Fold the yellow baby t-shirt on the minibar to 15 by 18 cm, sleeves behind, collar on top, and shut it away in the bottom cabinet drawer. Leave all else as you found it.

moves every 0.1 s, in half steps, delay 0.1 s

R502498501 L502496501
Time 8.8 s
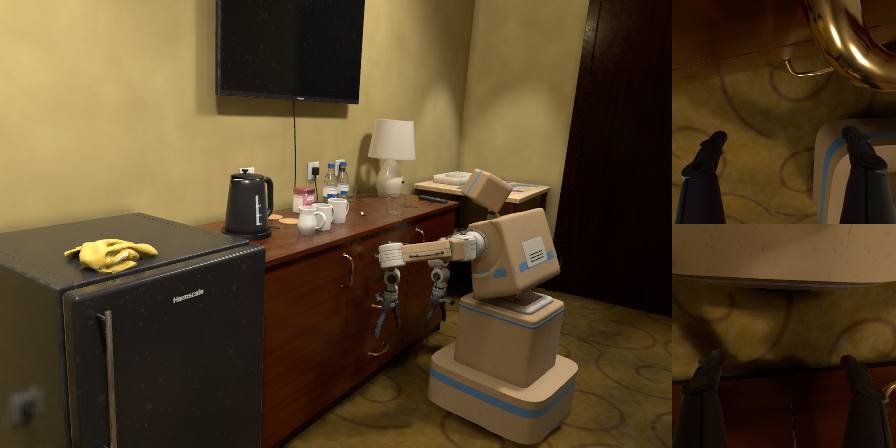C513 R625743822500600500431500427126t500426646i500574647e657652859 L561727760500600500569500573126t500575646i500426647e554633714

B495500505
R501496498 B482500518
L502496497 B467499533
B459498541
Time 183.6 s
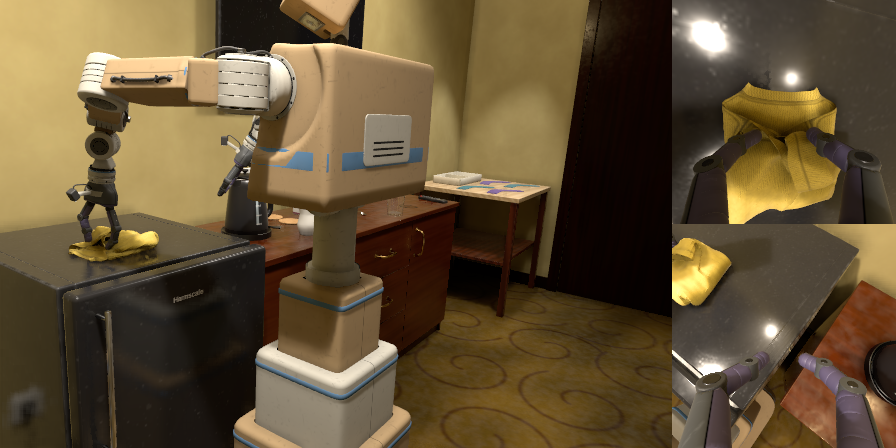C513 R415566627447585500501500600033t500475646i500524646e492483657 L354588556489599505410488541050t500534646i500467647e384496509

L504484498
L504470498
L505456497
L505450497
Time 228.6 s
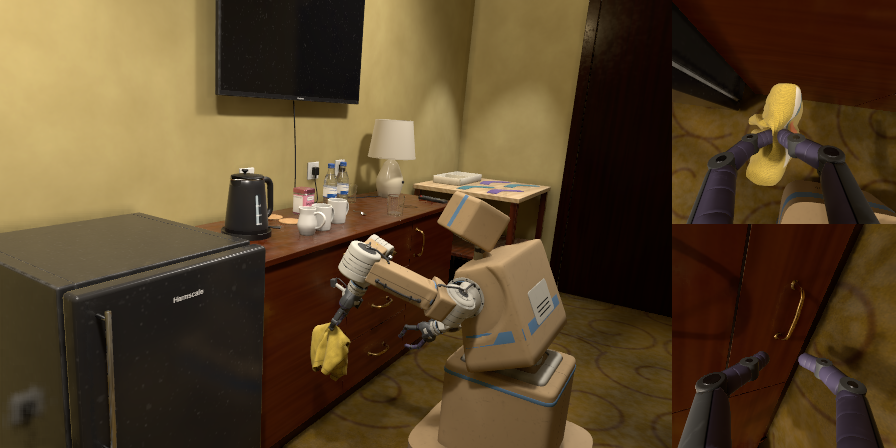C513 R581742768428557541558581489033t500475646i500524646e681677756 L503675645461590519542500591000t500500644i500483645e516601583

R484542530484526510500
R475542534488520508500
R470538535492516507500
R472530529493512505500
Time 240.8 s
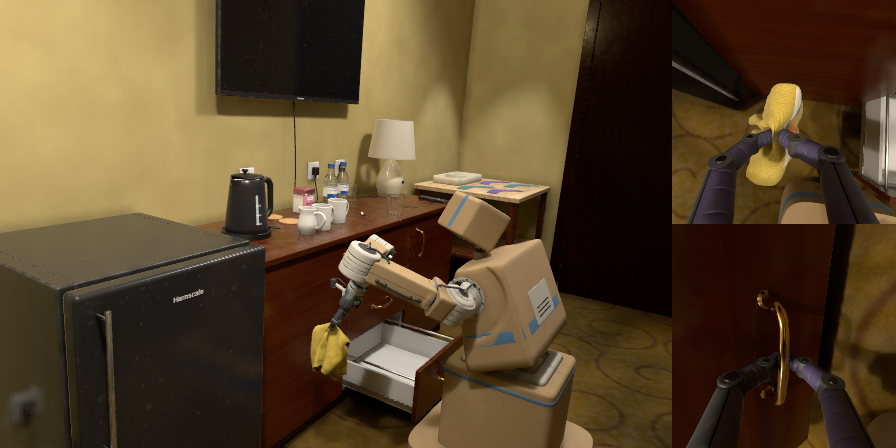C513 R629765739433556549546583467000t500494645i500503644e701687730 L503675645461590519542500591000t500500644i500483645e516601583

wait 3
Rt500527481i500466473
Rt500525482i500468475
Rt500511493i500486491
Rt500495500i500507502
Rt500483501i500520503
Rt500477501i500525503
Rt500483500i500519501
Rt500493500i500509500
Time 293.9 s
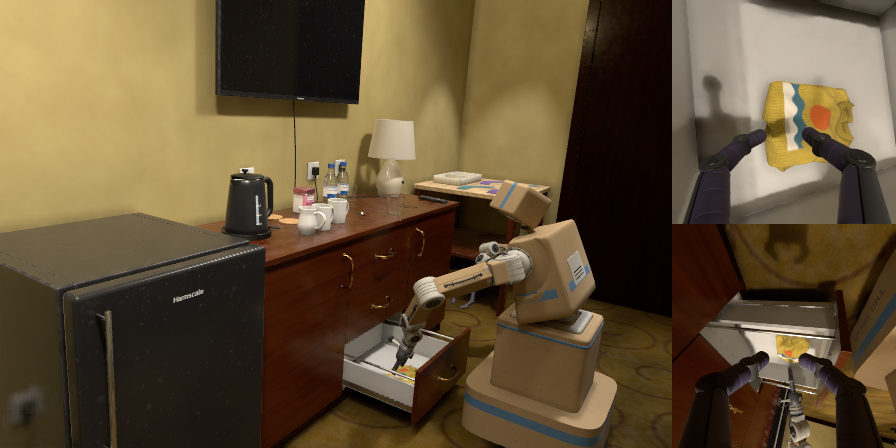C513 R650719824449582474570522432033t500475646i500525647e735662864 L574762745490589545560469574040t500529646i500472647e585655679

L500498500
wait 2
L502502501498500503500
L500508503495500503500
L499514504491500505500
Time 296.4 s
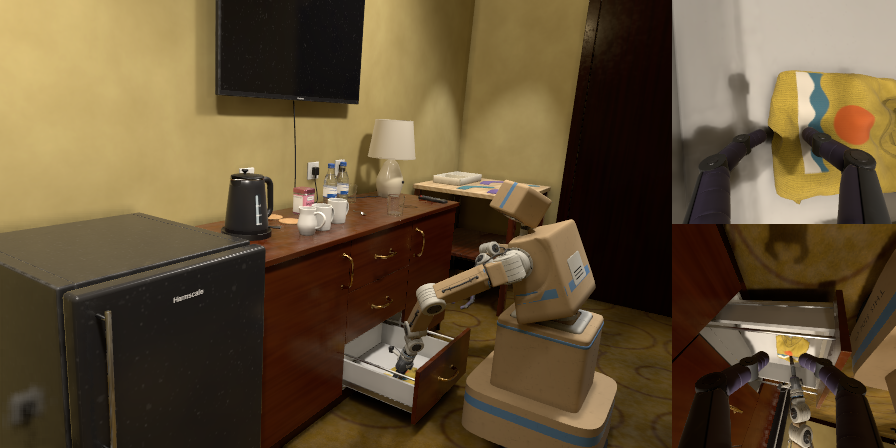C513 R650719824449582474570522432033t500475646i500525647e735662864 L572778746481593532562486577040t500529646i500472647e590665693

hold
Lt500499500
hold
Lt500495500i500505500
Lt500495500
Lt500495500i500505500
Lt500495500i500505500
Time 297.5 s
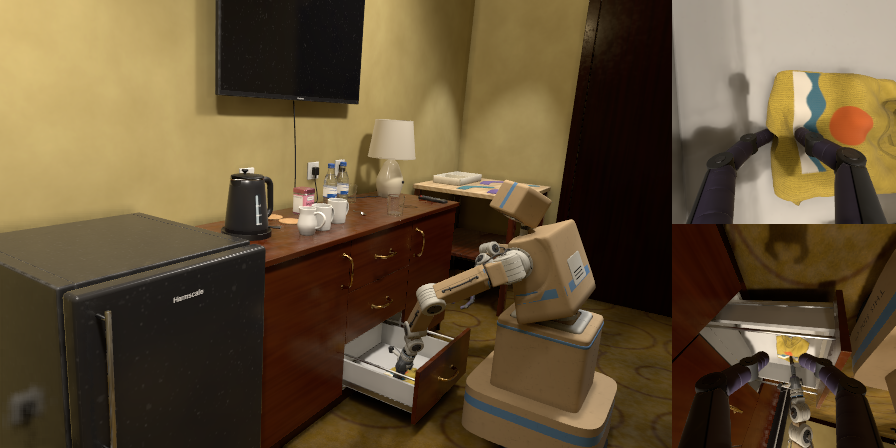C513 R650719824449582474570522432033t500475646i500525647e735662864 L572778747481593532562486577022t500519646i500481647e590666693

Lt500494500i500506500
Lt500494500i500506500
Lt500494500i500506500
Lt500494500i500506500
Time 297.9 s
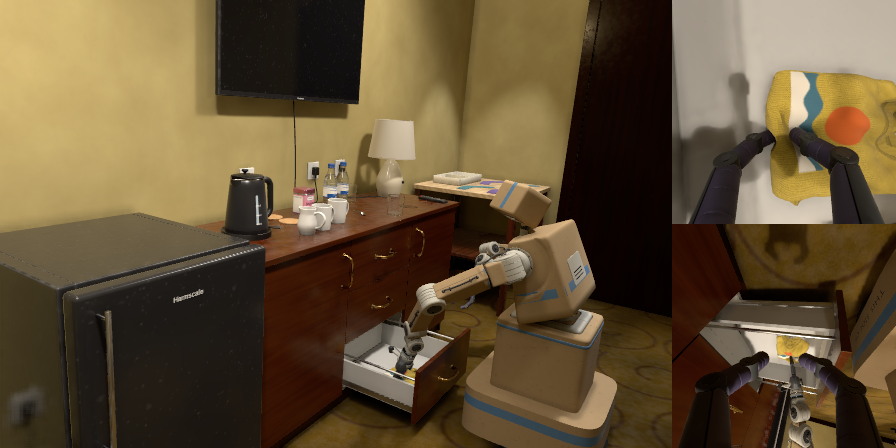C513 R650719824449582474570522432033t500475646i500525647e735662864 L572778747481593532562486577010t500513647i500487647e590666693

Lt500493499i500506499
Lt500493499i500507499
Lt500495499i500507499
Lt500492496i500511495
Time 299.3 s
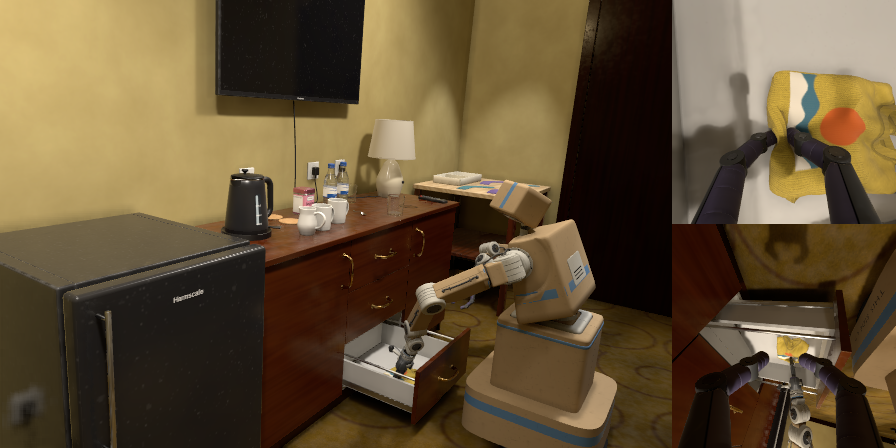C513 R650719824449582474570522432033t500475646i500525647e735662864 L573777747481593532562486577000t500508647i500491647e589665693

L507452508499492502500
L508450512
L510452513
L513452518500498500500
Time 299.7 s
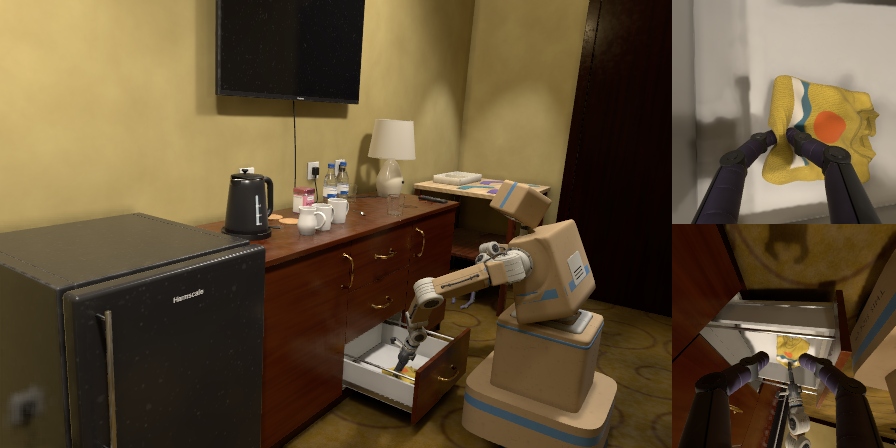C513 R650719824449582474570522432033t500475646i500525647e735662864 L574768749479593531558487580000t500508647i500491647e586659691

L515454520
L517456524
L519456525
L520460526
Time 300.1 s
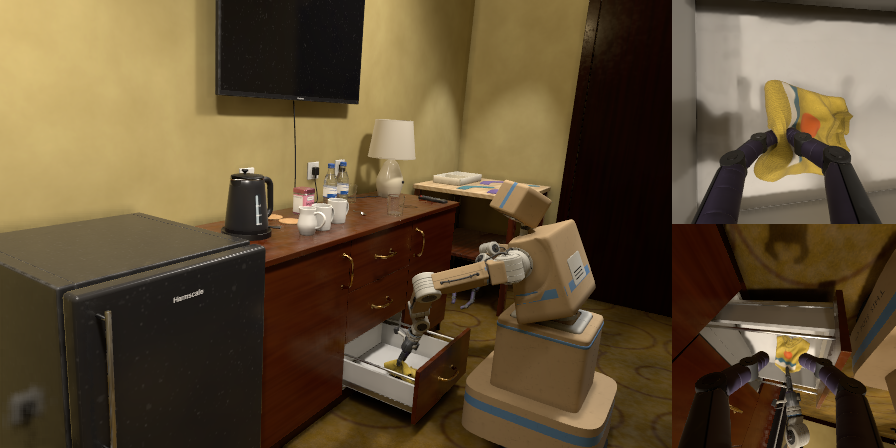C513 R650719824449582474570522432033t500475646i500525647e735662864 L577758753478593531558487581000t500508647i500491647e584654692

L522462527
L522464527501500498500
L522466530
L524466531
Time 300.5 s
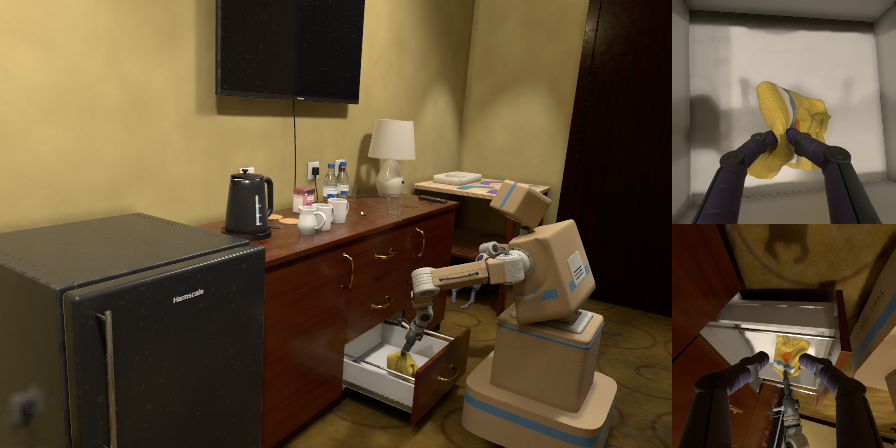C513 R650719824449582474570522432033t500475646i500525647e735662864 L582751759479592532558486581000t500508647i500491647e584650695

L526468531e503484535
L527470534
L527472534501500498500
L525472536
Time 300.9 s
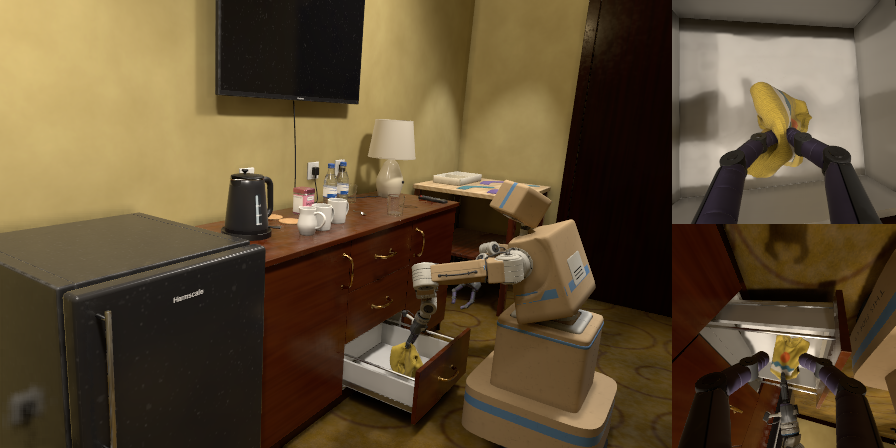C513 R650719824449582474570522432033t500475646i500525647e735662864 L587745767479593532558485580000t500508647i500491647e584647701

L527474537
L528476535
L528476535
L527478537503500500500
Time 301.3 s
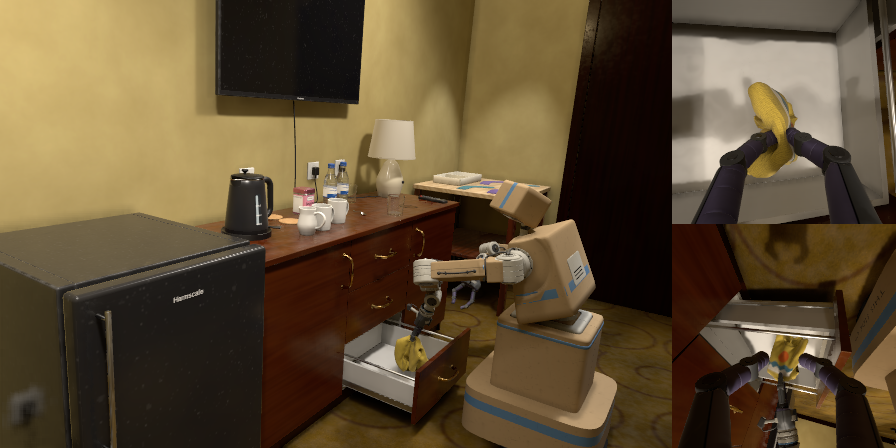C513 R650719824449582474570522432033t500475646i500525647e735662864 L593740774480592532558485580000t500508647i500491647e586646709

L527480537
L529480538
L530482539
L530488539
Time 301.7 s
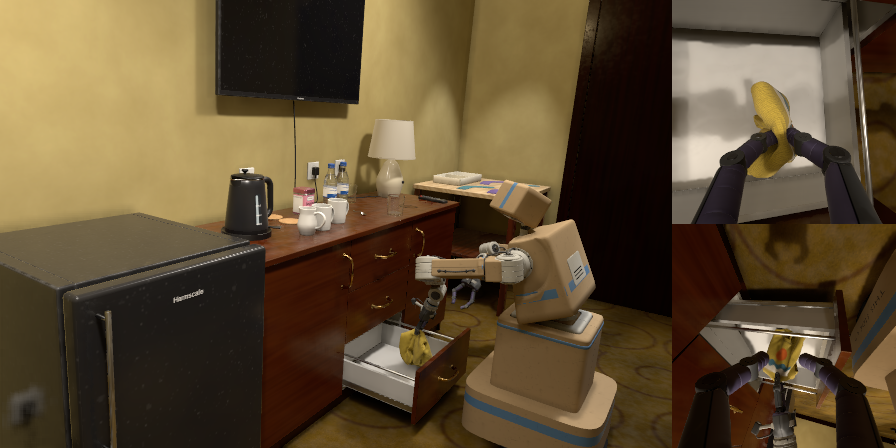C513 R650719824449582474570522432033t500475646i500525647e735662864 L598736782480592533558484580000t500508647i500491647e589645716

L530492539501500498500
L530496536
L528500535504500498500
L524500531
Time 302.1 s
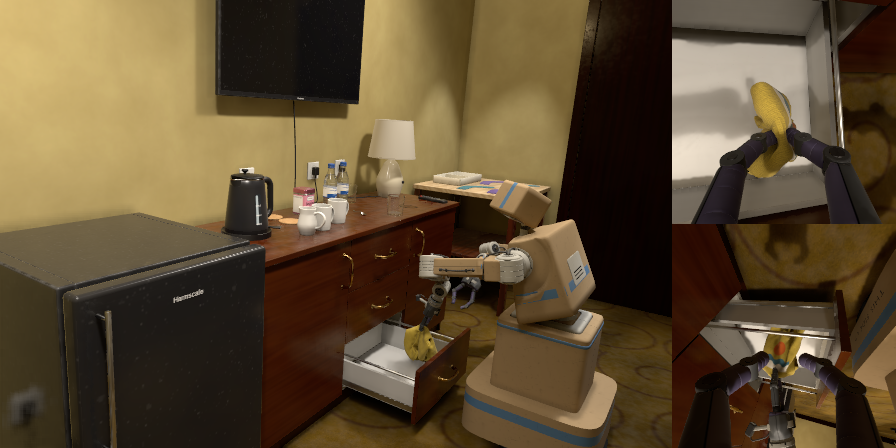C513 R650719825449582474570522432033t500475646i500525647e735662864 L605736791481592534557483580000t500508647i500491647e594645725

L517500524
L510500510
hold
hold
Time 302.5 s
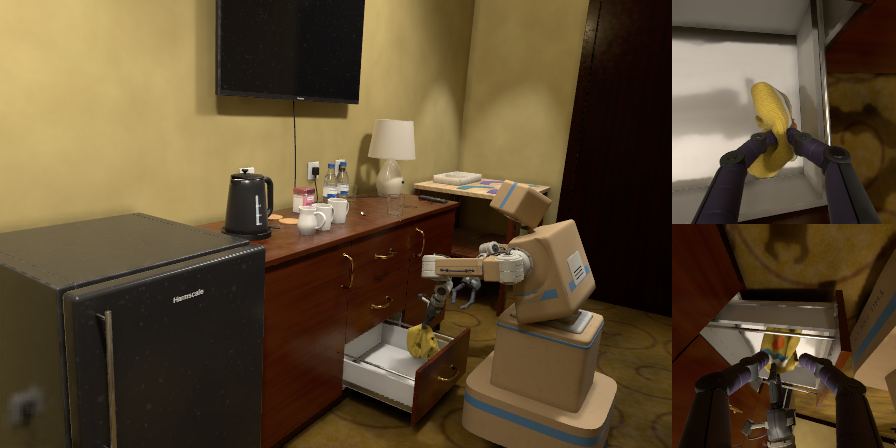C513 R650719825449582474570522432033t500475646i500525647e735662864 L608736795481592535557482580000t500508647i500491647e597646729

hold
hold
hold
L498496499
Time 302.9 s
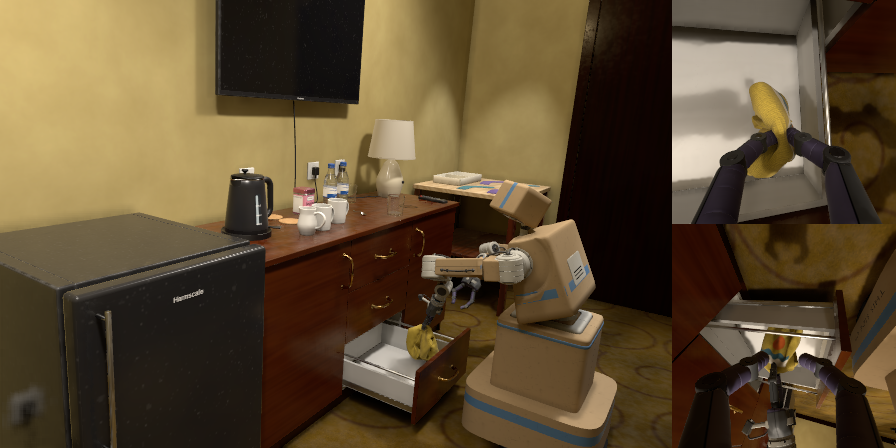C513 R650719824449582474570522432033t500475646i500525647e735662864 L608736795481592535557481580000t500508647i500491647e597646729

hold
hold
hold
hold
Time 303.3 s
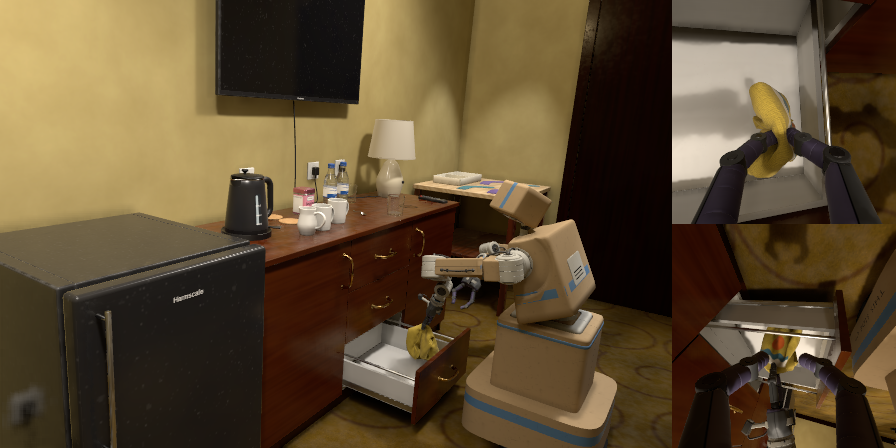C513 R650719825449582474570522432033t500475646i500525647e735662864 L607736795481592535557481580000t500508647i500491647e597646728

hold
hold
hold
hold
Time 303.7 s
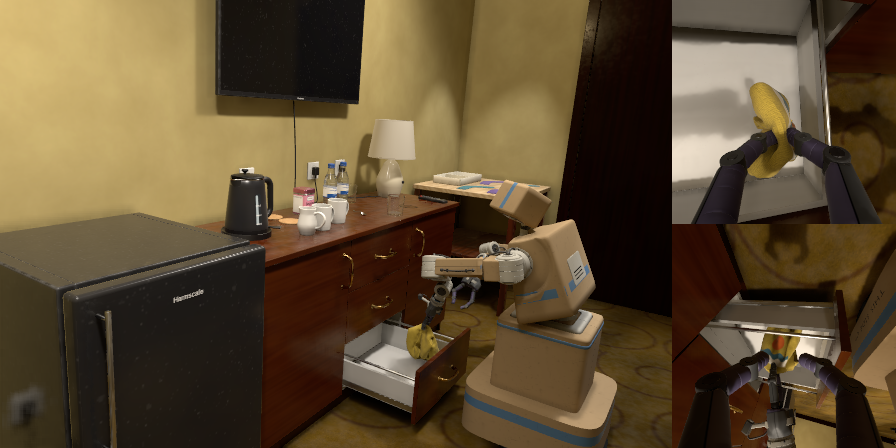C513 R650719825449582474570522432033t500475646i500525647e735662864 L607736795481592535557481580000t500508647i500491647e597646728

hold
hold
hold
hold
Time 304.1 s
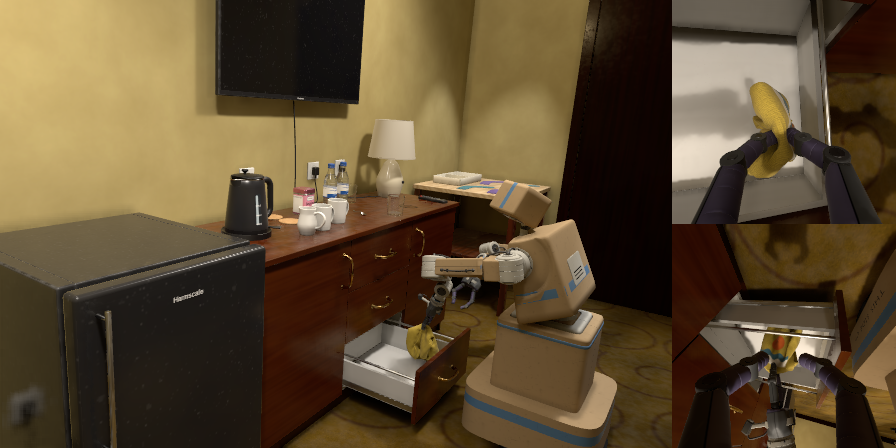C513 R650719825449582474570522432033t500475646i500525647e735662864 L607736795481592535557481580000t500508647i500491647e597646728

hold
hold
hold
hold
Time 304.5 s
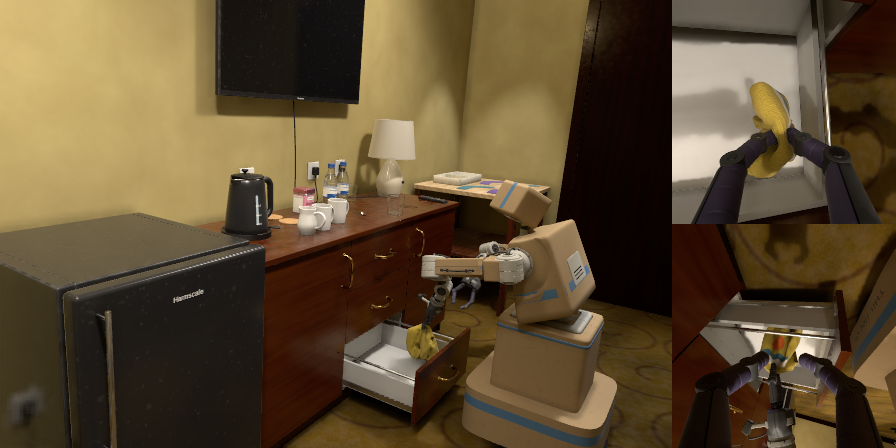C513 R650719824449582474570522432033t500475646i500525647e735662864 L608736795481592535557481580000t500508647i500491647e597646728

hold
hold
hold
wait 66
L501506498
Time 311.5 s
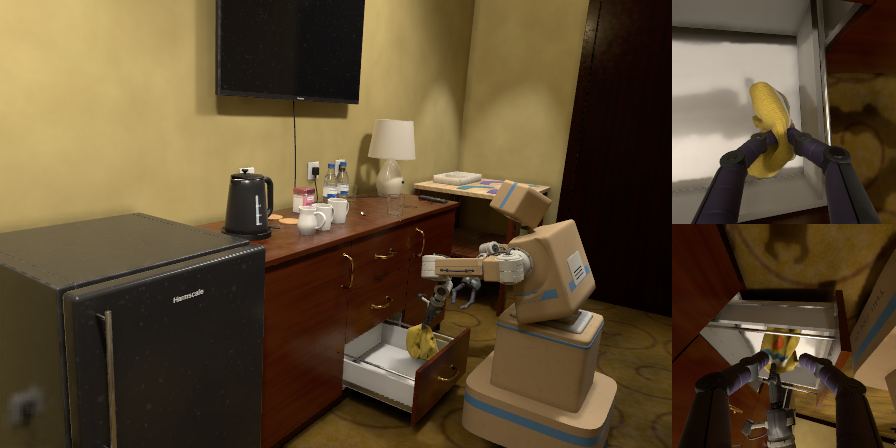C513 R650719824449582474570522432033t500475646i500525647e735662864 L607736795481592535557481580000t500508647i500491647e597646728

L501516496
L499526492503502500500
L494532488
L489532481501500498500
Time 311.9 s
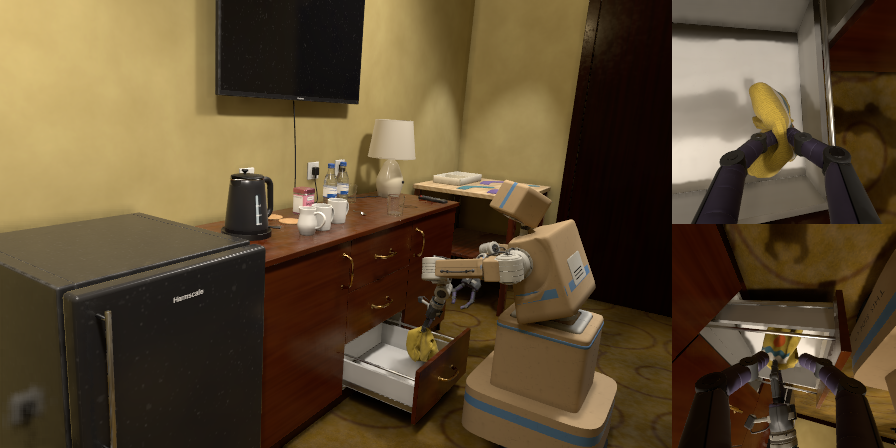C513 R650719825449582474570522432033t500475646i500525647e735662864 L607740795481592535558481579000t500508647i500492647e597649728

L483528476502500497500
L481528469
L479526468503500500500
L478522470503500500500
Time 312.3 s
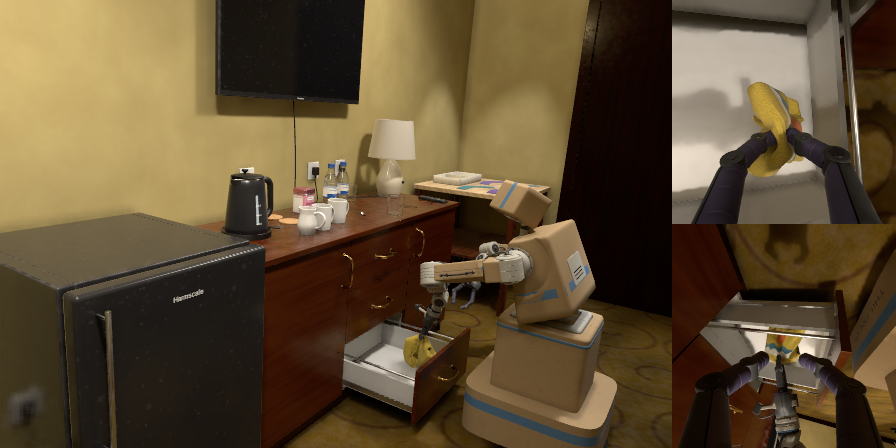C513 R650719824449582474570522432033t500475646i500525647e735662864 L604747790483592536558480579000t500508647i500492647e595653723

L476520469504500498500
L478518467505500497500
L478520467
L478518467504500498500
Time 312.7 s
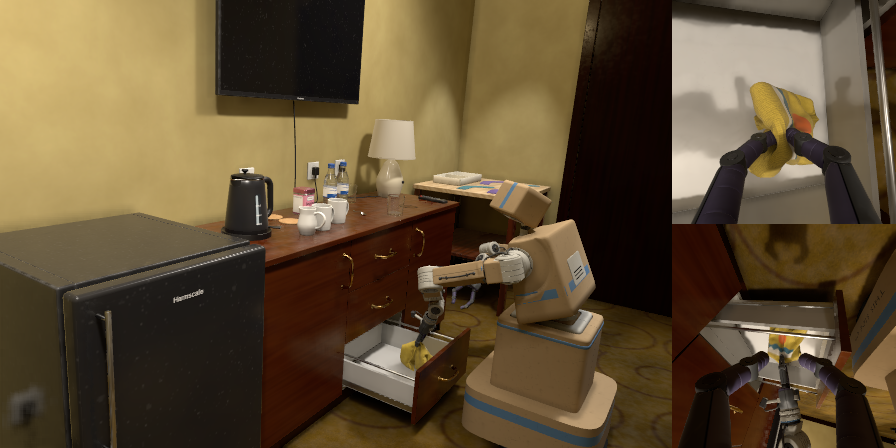C513 R650719824449582474570522432033t500475646i500525647e735662864 L599752783484591538557477579000t500508647i500492647e592655715

L476518466504500498500
L476516466505500497500
L476516466i500542470
L478516467502500497500
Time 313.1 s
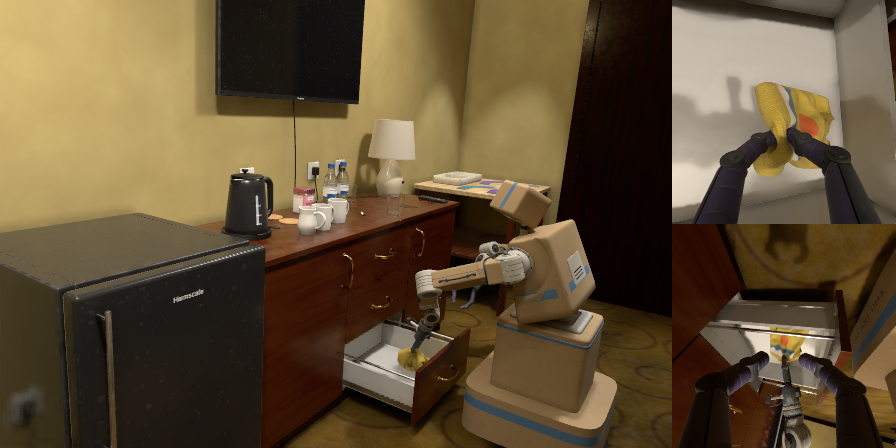C513 R650719824449582474570522432033t500475646i500525647e735662864 L594757776485590541557474578000t500508647i500492647e589657707

L476518469504500498500
L476520466504500498500
L478518467504500498500e497506478
L478518470504500498500
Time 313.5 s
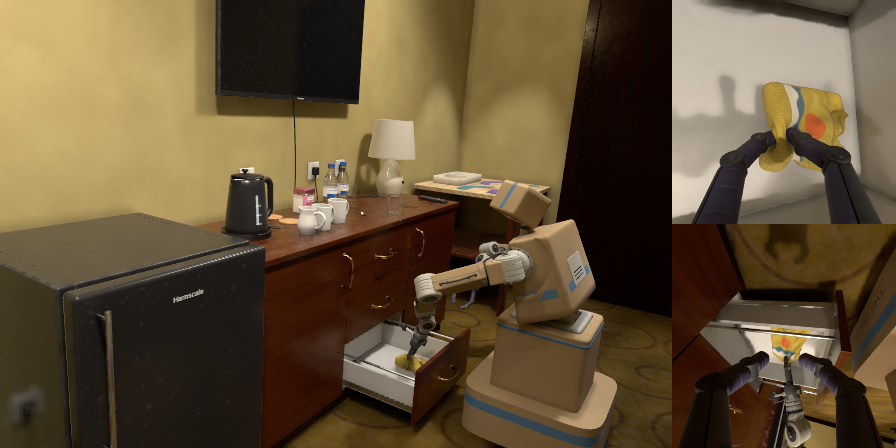C513 R650719824449582474570522432033t500475646i500525647e735662864 L589761769487590542556472578000t500508647i500492647e588659700

L476518469504500498500
L478520467502500497500e504520470
L478518470504500498500e506524467
L479520468505500497500e505520471
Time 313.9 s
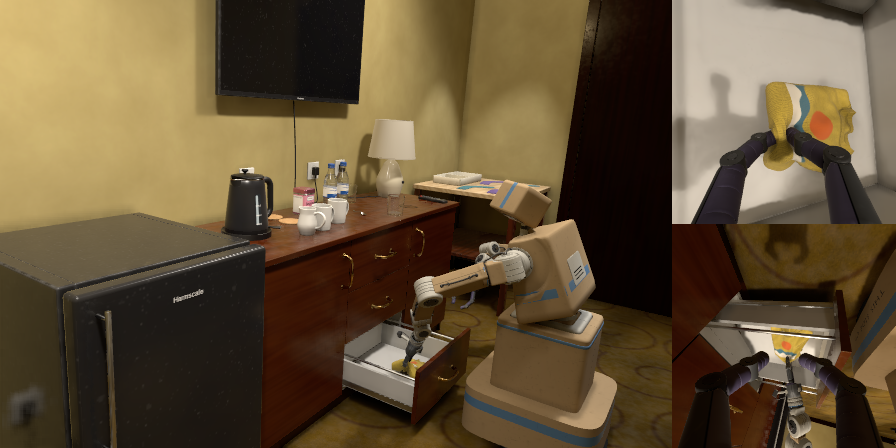C513 R650719824449582474570522432033t500475646i500525647e735662864 L584766763488589544556469577000t500509647i500492647e587660695

L478520467505500497500e506516477
L478520467505500497500e506516479
L478518467507500495500
L478520470507500495500
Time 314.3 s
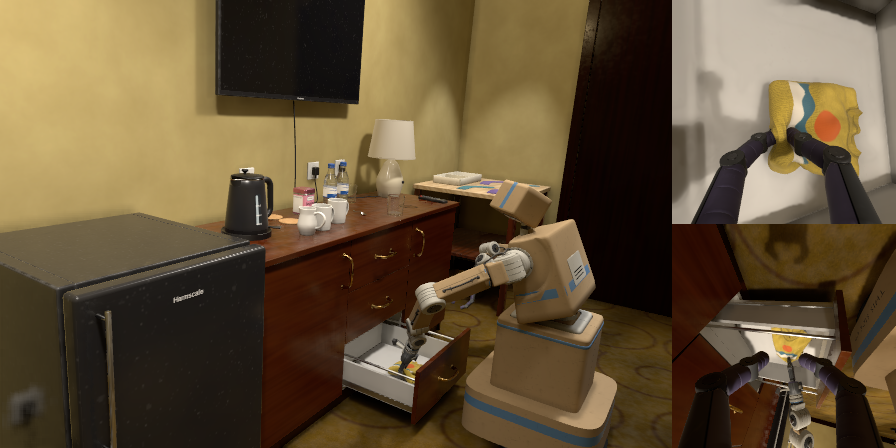C513 R650718824449582474570522432033t500475646i500525647e735662864 L580771756490588547555465576000t500509647i500492647e588664689

L478520470507500495500
L483516476507500498500
L488512483504500498500
L495504491
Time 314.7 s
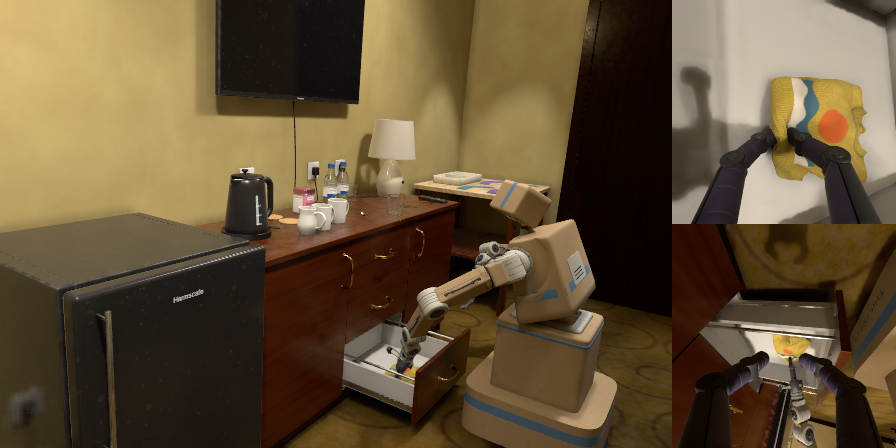C513 R650719824449582474570522432033t500475646i500525647e735662864 L575775750493586551554460574000t500509647i500492647e590667685

hold
hold
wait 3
L502498501
hold
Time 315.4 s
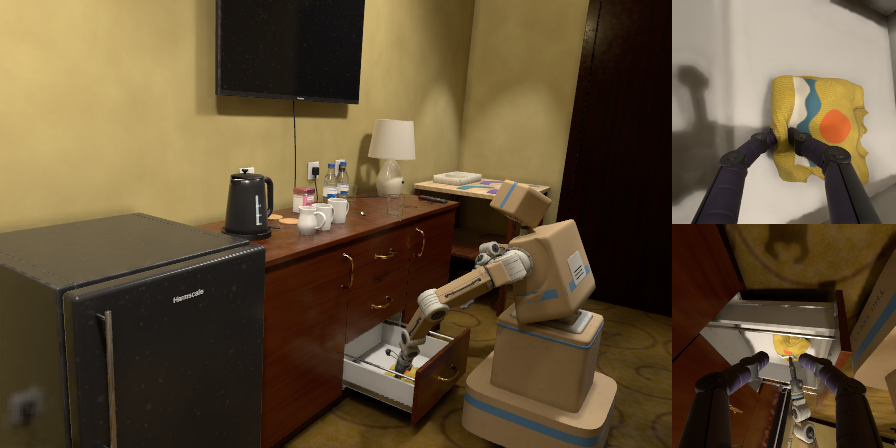C513 R650719824449582474570522432033t500475646i500525647e735662864 L575776749494585552554459574000t500509647i500492647e591668685

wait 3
Lt500473483i500537475
Lt500493494i500514491
Lt500518499i500484500
Lt500526499i500472500
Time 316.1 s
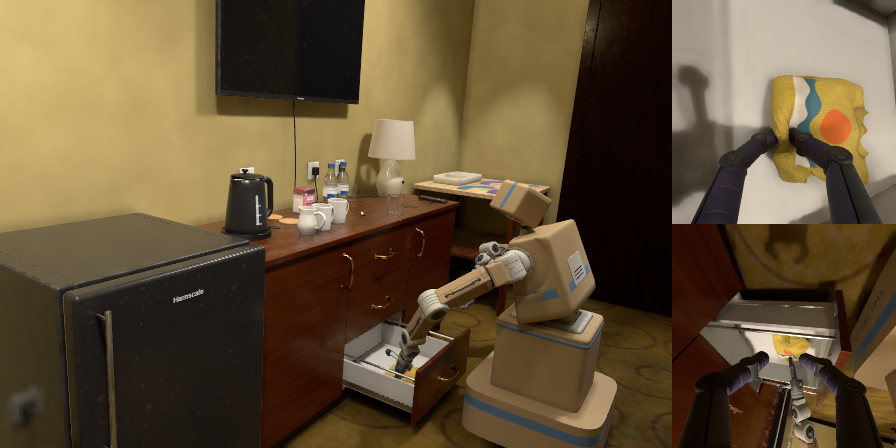C513 R650719824449582474570522432033t500475646i500525647e735662864 L575776749494585552554459574002t500510646i500492646e591668685

Lt500529500i500468501
Lt500514500i500481501
Li500494500
Lt500499500
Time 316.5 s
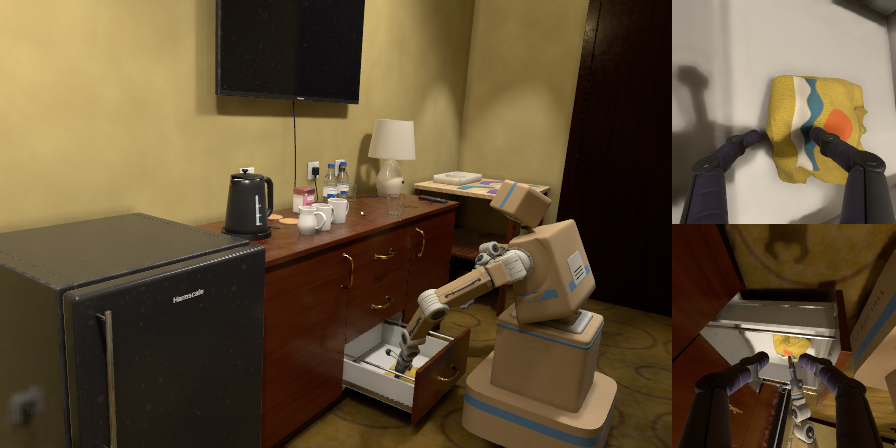C513 R650719824449582474570522432033t500475646i500525647e735662864 L575776749494585552554459574056t500537646i500465646e591668685

L500498500t500499500
Lt500499500i500498500
hold
hold
Li500497501
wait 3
L500492497i500497501
L498480493
L497466490499498502500i500499500
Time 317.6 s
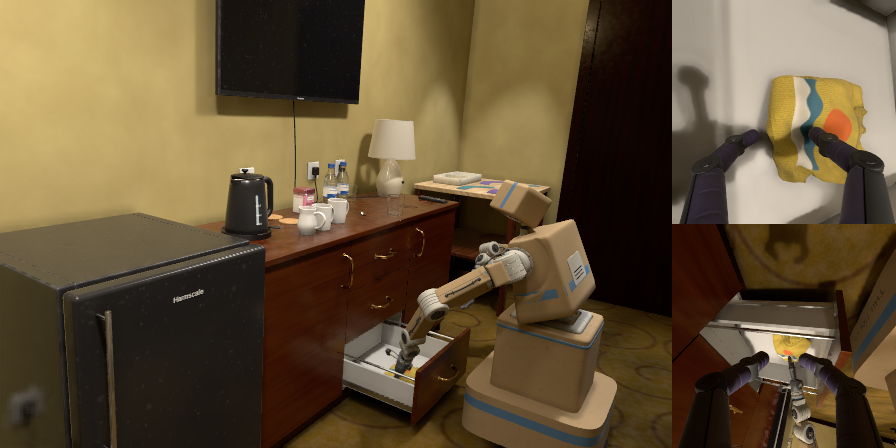C513 R650719824449582474570522432033t500475646i500525647e735662864 L575776749494585552554459574057t500536646i500463647e590668685

L503454487495496503500i500501499
L509446489489494507500
L513442493485492509500
L518444494484492510500
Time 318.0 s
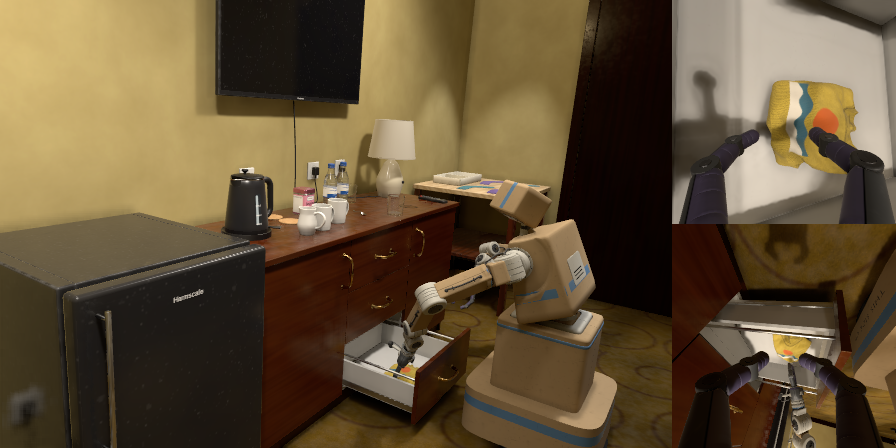C513 R650719824449582474570522432033t500475646i500525647e735662864 L575766747489588547553465578056t500536646i500464646e587660680

L522444495481492511500
L525446494481492511500
L527448496484492510500
L531452494485492509500
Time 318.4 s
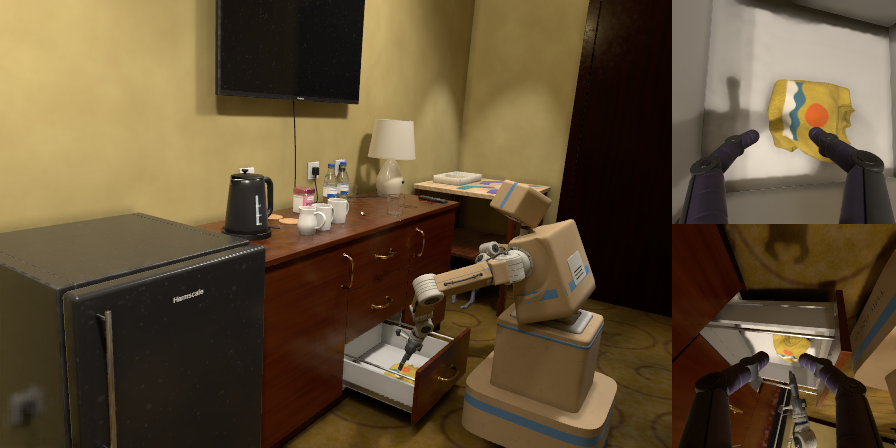C513 R650719824449582474570522432033t500475646i500525647e735662864 L580755745479591535550479584056t500536646i500464646e584652680

L535452495484492510500
L539454496484492510500
L542456495483492509500
L538462497485494509500
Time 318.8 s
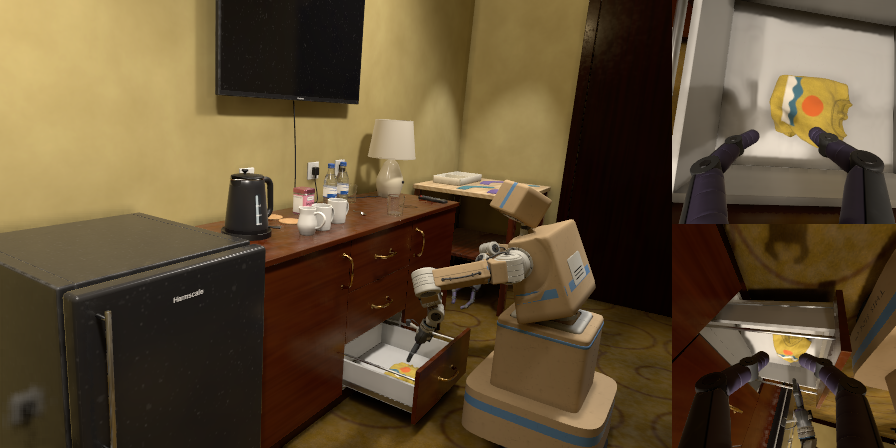C513 R650719824449582474570522432033t500475646i500525647e735662864 L587745744471593524546491588056t500536646i500464646e582648686

L531470496488494508500
L521482499492496504500
hold
L503498500
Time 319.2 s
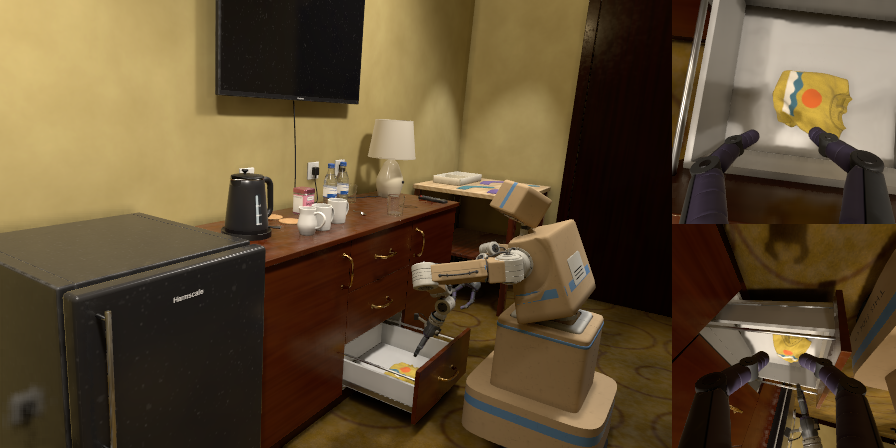C513 R650719824449582474570522432033t500475646i500525647e735662864 L593740743467593518544499590056t500536646i500464646e583646698

hold
hold
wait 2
L502498497
hold
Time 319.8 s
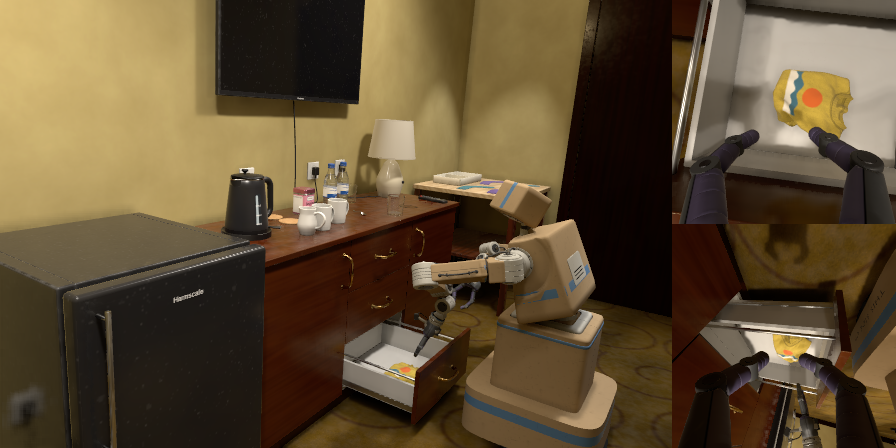C513 R650719824449582474570522432033t500475646i500525647e735662864 L593740743467593517543499590056t500536646i500464646e583646699

hold
hold
L501498506501494498500t500512500i500488500
L500502513502486494500t500524500i500476500
L501504521502480488500i500476500
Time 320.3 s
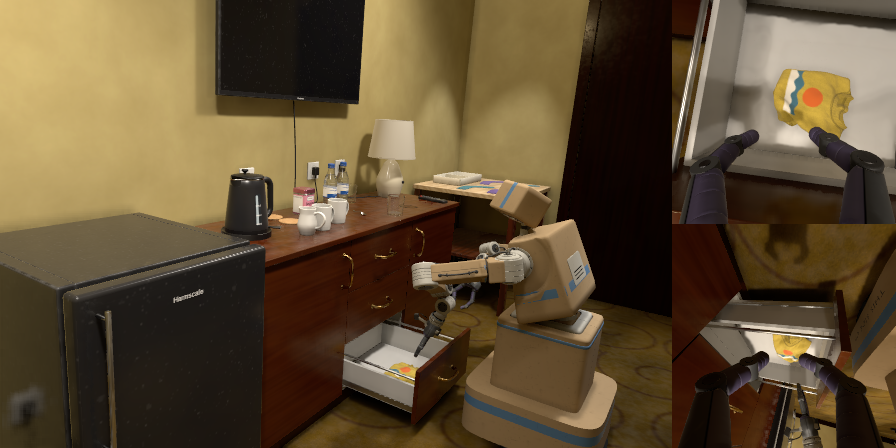C513 R650719824449582474570522432033t500475646i500525647e735662864 L593741743467593516542499591061t500539646i500462647e584646699

L500506526504474485500t500515500e505500517
L500508528505472484500
L500508528505472484500t500503500
L502510527505472484500
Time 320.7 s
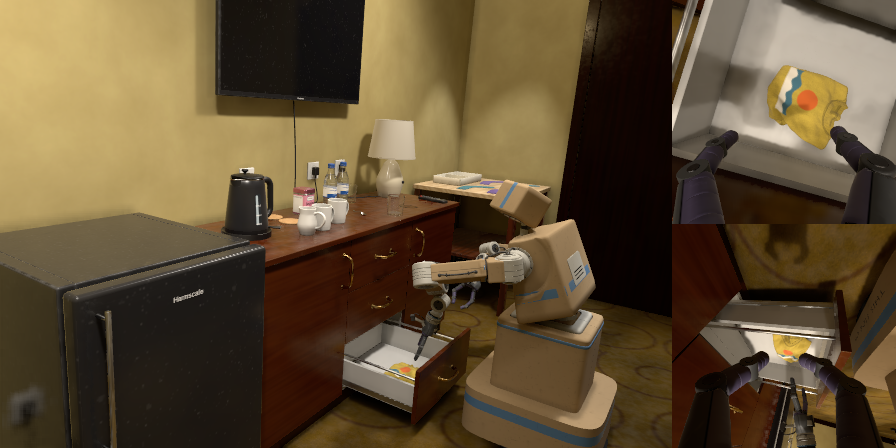C513 R650719824449582474570522432033t500475646i500525647e735662864 L593743748474596513525493597107t500562646i500439647e584646702

L502510527504472485500
L502512527505470484500
L502512527505470484500
L502512527505472484500
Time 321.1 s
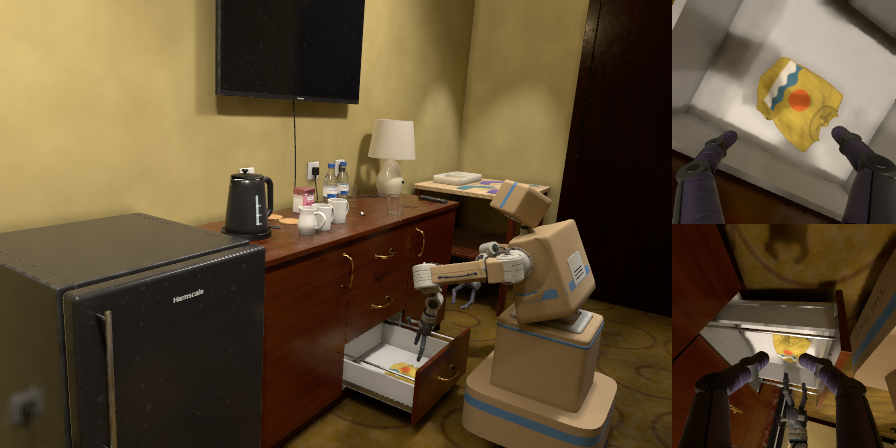C513 R650719824449582474570522432033t500475646i500525647e735662864 L593746754482598512503489599108t500563646i500438647e586649705

L503514525505472484500
L501514524505470484500
L501514524504470485500
L503514525504472485500
